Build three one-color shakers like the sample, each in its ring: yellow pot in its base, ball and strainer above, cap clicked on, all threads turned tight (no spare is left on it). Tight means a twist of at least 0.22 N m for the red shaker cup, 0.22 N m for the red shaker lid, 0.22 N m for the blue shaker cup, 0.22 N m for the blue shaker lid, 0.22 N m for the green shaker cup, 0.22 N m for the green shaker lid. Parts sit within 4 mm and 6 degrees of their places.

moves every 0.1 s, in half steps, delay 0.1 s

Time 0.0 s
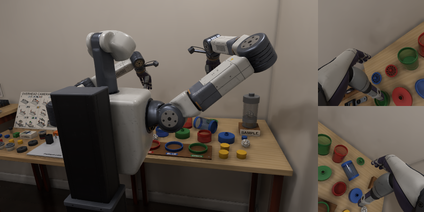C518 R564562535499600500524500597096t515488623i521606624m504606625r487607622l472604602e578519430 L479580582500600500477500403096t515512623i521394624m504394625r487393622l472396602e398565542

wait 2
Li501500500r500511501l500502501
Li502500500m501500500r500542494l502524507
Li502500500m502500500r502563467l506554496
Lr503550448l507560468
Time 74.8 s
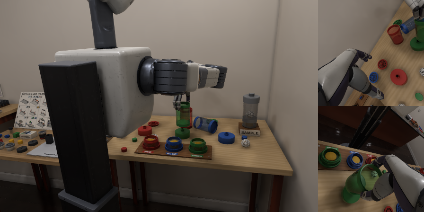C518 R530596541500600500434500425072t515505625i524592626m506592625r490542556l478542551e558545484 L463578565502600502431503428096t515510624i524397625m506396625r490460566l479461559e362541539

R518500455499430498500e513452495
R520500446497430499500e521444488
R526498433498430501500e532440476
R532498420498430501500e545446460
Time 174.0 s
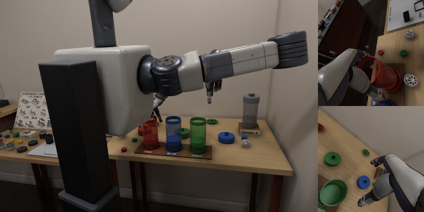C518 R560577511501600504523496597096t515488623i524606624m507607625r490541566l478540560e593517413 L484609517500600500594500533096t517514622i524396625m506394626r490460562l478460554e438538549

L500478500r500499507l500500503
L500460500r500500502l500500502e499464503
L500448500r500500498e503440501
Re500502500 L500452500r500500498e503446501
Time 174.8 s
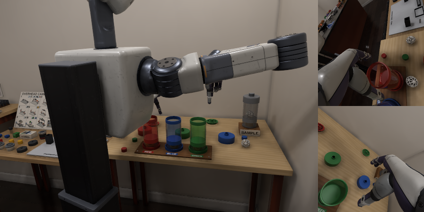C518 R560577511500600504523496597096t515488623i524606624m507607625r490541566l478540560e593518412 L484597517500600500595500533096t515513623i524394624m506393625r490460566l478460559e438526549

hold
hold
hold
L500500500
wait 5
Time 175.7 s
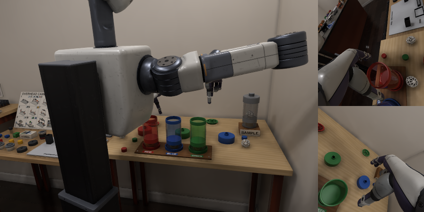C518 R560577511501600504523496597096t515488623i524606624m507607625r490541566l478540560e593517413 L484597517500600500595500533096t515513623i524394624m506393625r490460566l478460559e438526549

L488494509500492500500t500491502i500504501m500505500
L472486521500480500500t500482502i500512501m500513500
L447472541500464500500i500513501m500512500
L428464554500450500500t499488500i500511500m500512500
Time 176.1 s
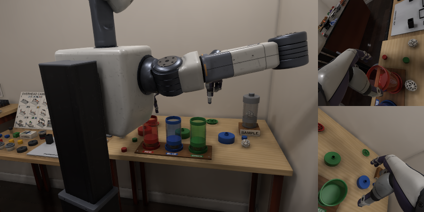C518 R560578511500600504523496597096t515488623i524606624m507607625r490541566l478540560e593517413 L480595520500600500591500541082t516500625i524403626m506402625r490460566l478460559e434525551

L420466559500436500500t499496500i500511500m500512500
L423474558500426500500t500497500i500499500m500502500e366490507
L431484551500420500500t501488500i500502500m500503500r500500499l501500499e371492496
L438496546500414500500t500497500i500503500m500504500r500500501l501501500e376500488
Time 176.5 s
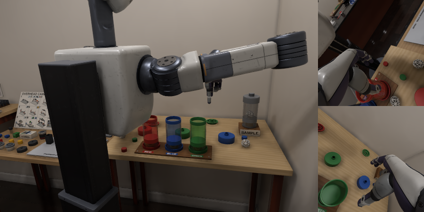C518 R560577512501600504523496597096t515488623i524606624m507607625r490541566l478540560e593517412 L465589531500600500563499578066t515492625i524411626m506412625r490460566l478460559e409523554

L443514542498414501500i500503500m500505500r500500501e384510481
L444532544498416501500i500503500e393518475
L444560544500424500500t500490499i499503500m500503500r500500499l500500499
L445584542500432500500t500501500i500502500m500501500r500500499l500500501
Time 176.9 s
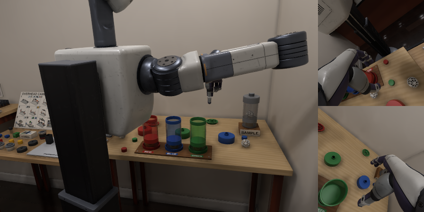C518 R560578511500600504523496597096t515488623i524606624m507607625r490541566l478540560e593517412 L453593540500600500508500600058t515489625i524415626m506416625r490460566l479461559e385525550

L446602539500436500500t500502500l500500501
L450606538500440500500m500499500e440540471
L455604534502446499500e455530476
L462594529502456499500
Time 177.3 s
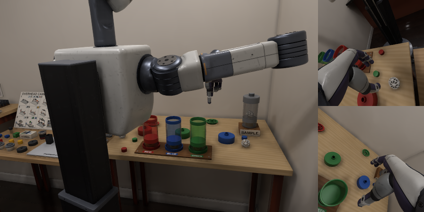C518 R560577512501600504523496597096t515488623i524606624m507607625r490541566l478540560e593517413 L443613548500600499465501594057t515489625i524417626m506417625r490460566l479461560e370533544

L475568518502472499500
L488540509502486499500
L497520503
hold
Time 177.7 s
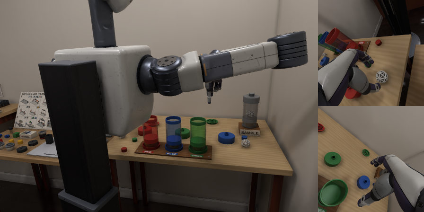C518 R560578512501600504523496597096t515488623i524606624m507607625r490541566l478540560e593517413 L438625552500600500448500586057t515489625i524417626m506417625r490460566l479461560e366538542

L500500500500500500500
L500498500
hold
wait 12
L502514499
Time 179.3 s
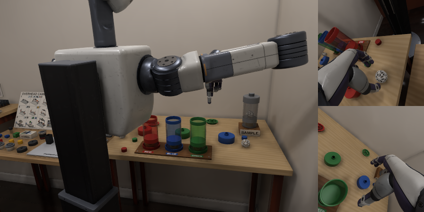C518 R560578511501600504523496597096t515488623i524606624m507607625r490541566l478540560e593517413 L438626552500600500448500585057t515489625i524417626m506417625r490460566l479461560e366538542

L502530499
L503550501
L503562501
L502554499
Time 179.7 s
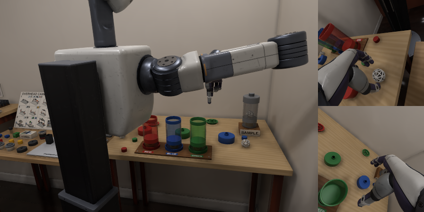C518 R560578511501600504523496597096t515488623i524606624m507607625r490541566l478540560e593517413 L438633552500600500448500585057t515489625i524417626m506417625r490460566l479461560e368541543

L500538500e515514505
L500518500e510502505
hold
hold
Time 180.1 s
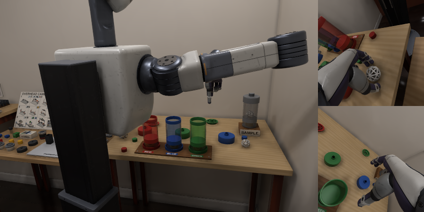C518 R560578512501600504523496597096t515488623i524606624m507607625r490541566l478540560e593517413 L438640552500600500448500585057t515489625i524417626m506417625r490460566l479461560e371544544

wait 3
Lt500495500i500504500m500505500
hold
Lt500495500i500504500m500505500
Lt500496500i500506500m500505500
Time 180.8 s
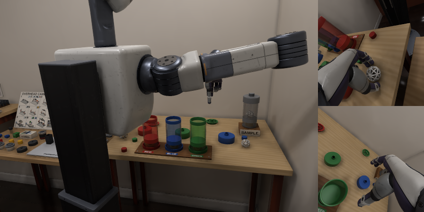C518 R560578511501600504523496597096t515488623i524606624m507607625r490541566l478540560e593517413 L439639552500600500448500585051t515486625i524420626m506421625r490460566l479461560e371544544

Lt500496500m500505500
Lt500496500i500506500m500505500
Lt500496500i500507500m500505500
Lt500496500i500506500m500505500
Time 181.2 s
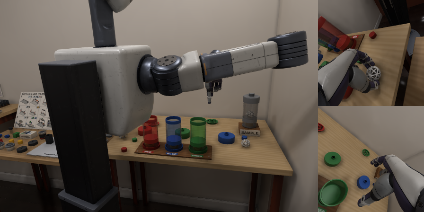C518 R560578511501600504523496597096t515488623i524606624m507607625r490541566l478540560e593517413 L439639552500600500448500585040t515481625i524426626m506427625r490460566l479461560e371544544

Lt500495500i500507500m500505500
Lt500500499i500501499m500505500
Lt500497499i499504499m500501499
Lt501491499i499505499m500502499l500500499
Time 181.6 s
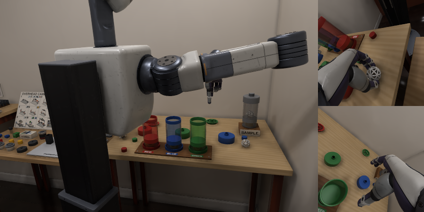C518 R560578511501600504523496597096t515488623i524606624m507607625r490541566l478540560e593517413 L439639552500600500448500585035t515481625i524430626m506432626r490460566l479461560e371544544

Lt501485498i499507499m500503499r500500497l501500497
Lm500504499
L500498500i499508498m500505498r500500497l501500497
L500488500i499509498r500500497l501500497
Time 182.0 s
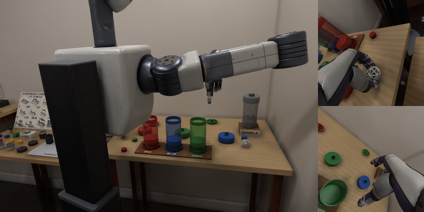C518 R560578511501600504523496597096t515488623i524606624m507607625r490541566l478540560e593517413 L439639552500600500448500585033t514479625i524430626m506431625r490460563l479461557e371544544

L502474499r500500497
L509448495500496500500r500500497l500500498
L517422487500490500500i499508498r500500497l500500498
L527400480500486500500e472456489
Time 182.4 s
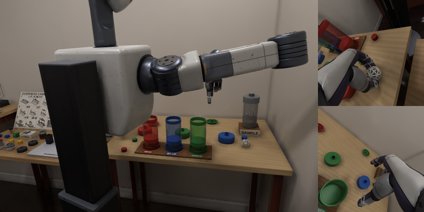C518 R560578512501600504523496597096t515488623i524606624m507607625r490541566l478540560e593517413 L439634551500600500447500585032t514479625i524431626m506432625r491460560l480461554e369542543

L535390472500482500500t502487497r499499498l500499498
L542386470500478500500
L543386467498476501500t502486497i499508498
L545390466498476501500i498509498m500505499r500498499l500499499e488462492
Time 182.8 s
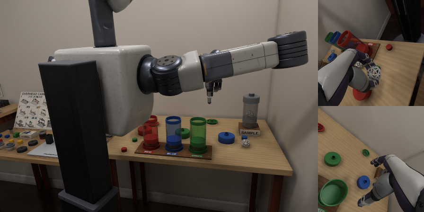C518 R560578511501600504523496597096t515488623i524606624m507607625r490541566l478540560e593517413 L446613546500600501437500578032t515478624i524431626m506432625r490460557l479460552e364533541

L548398463498478501500e499462498
L562422454500478500500t502486497l500499499e514468508
L575450445500478500500e530472519
L590474433500476500500r499499499l500499500e556472531
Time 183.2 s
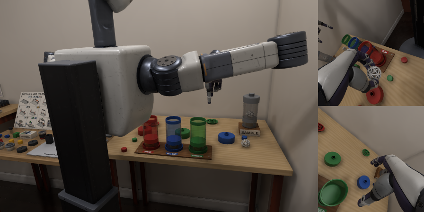C518 R560578511501600504523496597096t515488623i524606624m507607625r490541566l478540560e593517413 L456593539500600501426499567031t515478624i524431626m506433625r490458556l478459551e363526540

L596492431498476501500e573476537
L593504429497478499500e586474537
L585512437499480498500
L563528451499486498500
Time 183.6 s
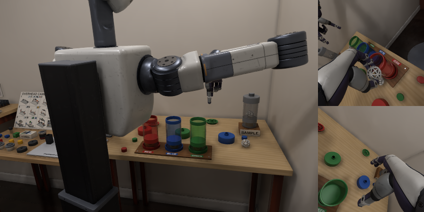C518 R560578512501600504523496597096t515488623i524606624m507607625r490541566l478540560e593517413 L474590525499600500416499555031t515478624i524431626m506433625r489457556l478458551e377521547

L538540471499492498500
L517542487
L503532497t502490498i499507498m500503499
L498518501
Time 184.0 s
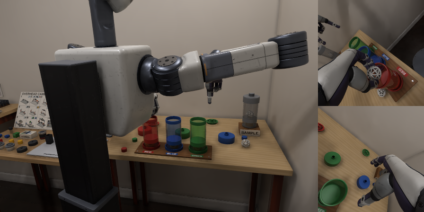C518 R560578511501600504523496597096t515488623i524606624m507607625r490541566l478540560e593517413 L484596518500600500413500549031t515478624i524431626m506433625r489457556l478458551e389520551

hold
Lt501490498
hold
hold
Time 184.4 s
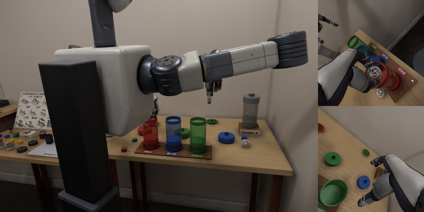C518 R560578511501600504523496597096t515488623i524606624m507607625r490541566l478540560e593517413 L484599518500600500413500549032t515479624i524431625m506433625r489457556l478458551e390522551

hold
hold
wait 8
Lt500493499i500505499m500502499
L500498500t500498500i500501500m500501500
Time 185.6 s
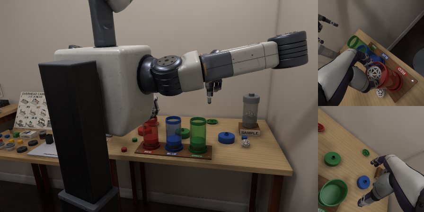C518 R560578511501600504523496597096t515488623i524606624m507607625r490541566l478540560e593517413 L484599518500600500413500549032t515479624i524431625m506433625r489457556l478458551e389522551

Lt500501500i500499500m500499500
Lt500503500i499496500m500496500
Lt500505500i500493500m500493500r500500501
L500498500t500512500i500487500m500485500r501503503l500500503
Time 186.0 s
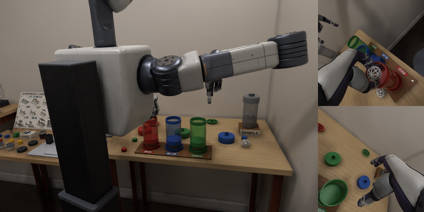C518 R560578511501600504523496597096t515488623i524606624m507607625r490541566l478540560e593517413 L484598518500600500413500549037t515481624i524428626m506430625r489457556l478458551e389521551

L500490500t500508500i500490500m500488500r500502506l501502505
L501480504500498500500r500501504l501503504
L505468519498496501500m500498500r500500503l501502504
L508464540495494504500r500500502l500501504
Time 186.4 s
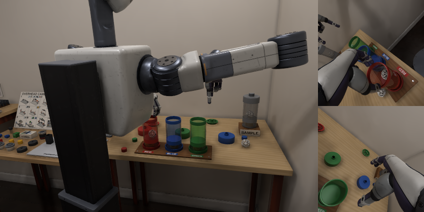C518 R560578512501600504523496597096t515488623i524606624m507607625r490541566l478540560e593517413 L484596518500600500412500548058t515490624i524417626m506417625r490460561l478461556e389521551

L514476567491490505500r500500502l500500503e496498500
L517498587488486507500r500500502e508514504
L517532581483482506500r500500502e515530507
L511566560481482507500r500500502
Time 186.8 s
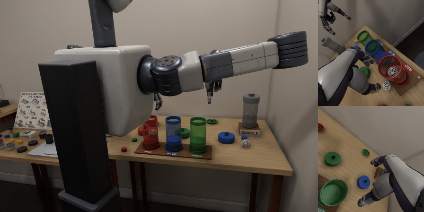C518 R560578511501600504523496597096t515488623i524606624m507607625r490541566l478540560e593517413 L486592532497600493409500541058t515490624i524417626m506417625r490460564l478461559e388521551

L505596532483482506500r500500502
L503614514485482506500
L501614504487484505500e520564503
L501600502489486504500e520552501
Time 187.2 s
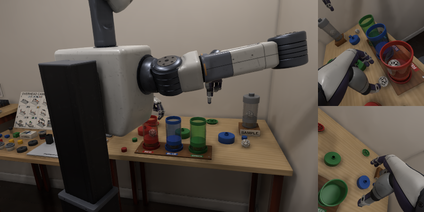C518 R560578511501600504523496597096t515488623i524606624m507607625r490541566l478540560e593517413 L487612538494598480404500529058t515490624i524417626m506417625r490460566l478461559e392533552

L498572501
L497546499496496501500
L500518500
hold
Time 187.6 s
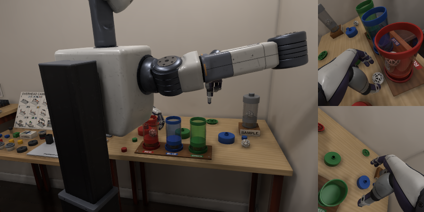C518 R560578512501600504523496597096t515488623i524606624m507607625r490541566l478540560e593517413 L487625538493596474403500524058t515490624i524417626m506417625r490460566l478461559e395541552

hold
hold
L500500500
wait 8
L500514500
L501530502
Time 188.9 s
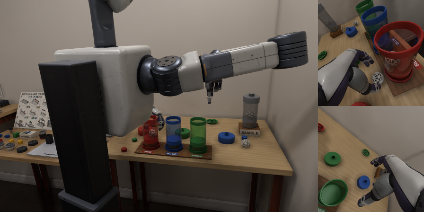C518 R560578511501600504523496597096t515488623i524606624m507607625r490541566l478540560e593517413 L487625537494597475403500524058t515490624i524417626m506417625r490460566l478461559e396542552

L501550502
L501560502
L500554500e516530496
L502536499
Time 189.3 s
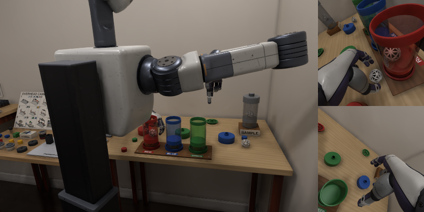C518 R560578511501600504523496597096t515488623i524606624m507607625r490541566l478540560e593517413 L487634538493596474403500524058t515490624i524417626m506417625r490460566l478461559e397548552

L500518500
hold
L500500500
hold
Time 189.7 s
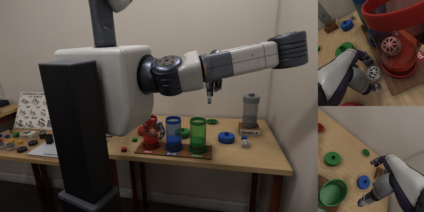C518 R560578511501600504523496597096t515488623i524606624m507607625r490541566l478540560e593517413 L487639538494597475403500524058t515490624i524417626m506417625r490460566l478461559e399551551

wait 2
Lt500496500i500503500m500503500
Lt500495500i500505500m500505500
Lt500495500m500505500
Lt500496500i500505500m500505500
Lt500496500i500505500m500505500
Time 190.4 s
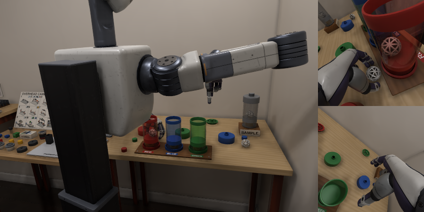C518 R560578511501600504523496597096t515488623i524606624m507607625r490541566l478540560e593517413 L488639538494597475403500524050t515486624i524421626m506421625r490460566l478461559e399551551

Lt500496500i500506500m500505500
Lt500496500i500506500m500505500
Lt500496500i500506500m500505500
Lt500496500i500506500m500505500
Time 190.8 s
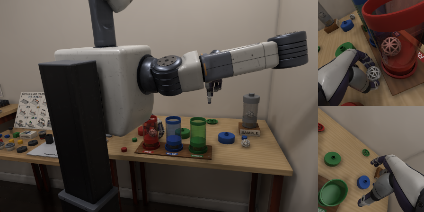C518 R560578511501600504523496597096t515488623i524606624m507607625r490541566l478540560e593517413 L488639538494597475403500524039t515482625i524428626m506427625r490460566l478461559e399551551

Lt500501500i500501500m500505500
Lt500498499i500503499m500501500
Lt500492499i499505499m500501499r500500499
Lt501487498i499506499m500502499r500500497l501500497
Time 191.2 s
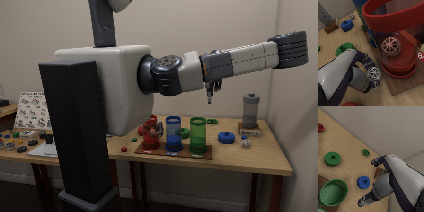C518 R560578511501600504523496597096t515488623i524606624m507607625r490541566l478540560e593517413 L488639538494597475403500524036t515482625i524430626m506431625r490460566l478461559e399551551

Lm500503499
Li499506499m500504499r500500497
L500492500i499507498r500500497l501499498
L500480500l501499498
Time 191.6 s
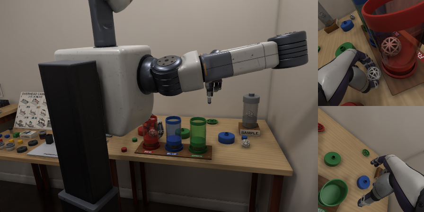C518 R560578511501600504523496597096t515488623i524606624m507607625r490541566l478540560e593517413 L488639538494597475403500524034t515480624i524430626m506430625r490460563l479461557e399551551

L500454500502502499500r500500497l500500498
L500428500504506499500l500500498
L502402499506512498500i499506499m500505499r500499497l500500498e483440506
L501388497508516497500e485430506
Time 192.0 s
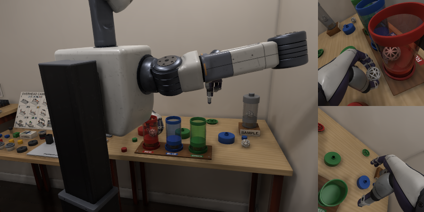C518 R560578512501600504523496597096t515488623i524606624m507607625r490541566l478540560e593517413 L487631538494597476403500526034t515480624i524431625m506431625r490460560l479460554e397545552

L501380497508518497500r500499498l500499498e482432502
L499380498508520497500t501488498i499507499m500505498r500499498e483440500
L500376500509520497500t501487498m500506498e486438497
L501376497509520497500t501486497i499508498r499499499l500499499e488444496
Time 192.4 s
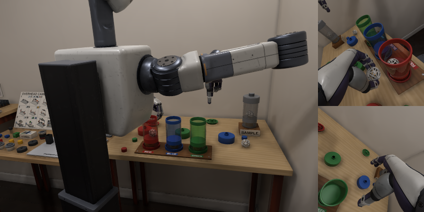C518 R560578511501600504523496597096t515488623i524606624m507607625r490541566l478540560e593517413 L488607538493598482407500537034t515480624i524431626m506431625r490459557l478459552e393532553

L510390486508520497500r499498499e503450497
L521410475508520497500
L543442454507520495500
L564468436509520495500
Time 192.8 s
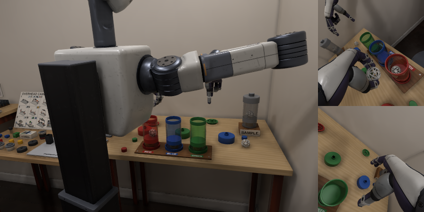C518 R560578511501600504523496597096t515488623i524606624m507607625r490541566l478540560e593517413 L489585535494599490413500550033t515480624i524431626m506431625r490457556l478458551e393522552

L576496423509520495500e584482508
L578514418509520495500e598492505
L574536422506520493500e596504501
L562552432504518494500
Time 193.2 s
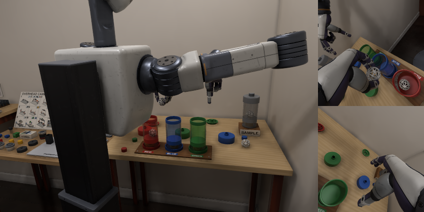C518 R560577512501600504523496597096t515488623i524606624m507607625r490541566l478540560e593517413 L503582521496600497421499562033t515480624i524431626m506431625r490457556l478458551e409518553

L544562452504512494500
L528562471502506495500
L512552487501504497500
L502536495
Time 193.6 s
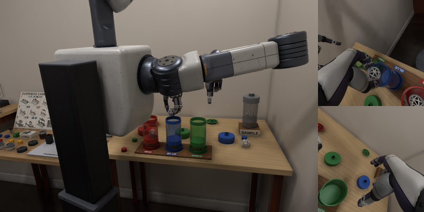C518 R560578511501600504523496597096t515488623i524606624m507607625r490541566l478540560e593517413 L513594511499600500427500569033t515480624i524431626m506431625r490457556l478458551e423523553

L500520500
hold
hold
hold
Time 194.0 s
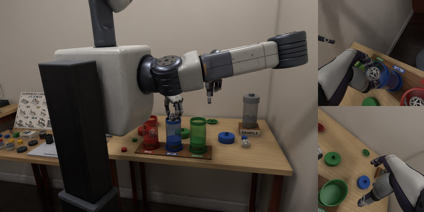C518 R560578511501600504523496597096t515488623i524606624m507607625r490541566l478540560e593517413 L514599510500600500428500570033t515480624i524431626m506431625r490457556l478458551e424526553

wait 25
Lm500507497
hold
hold
Lt501489499i499506499m499505499
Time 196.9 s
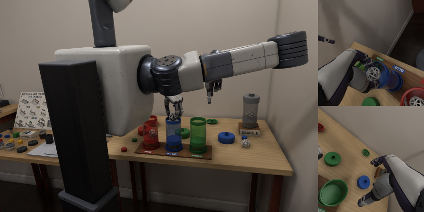C518 R560578511501600504523496597096t515488623i524606624m507607625r490541566l478540560e593517413 L514599510500600500428500570033t515480624i524432626m506432625r490457556l478458551e424526553

Lt501490499i499505499m499504499
hold
Lt501493499i500503499m500503499
L500498500t500499500i500501500m500501500
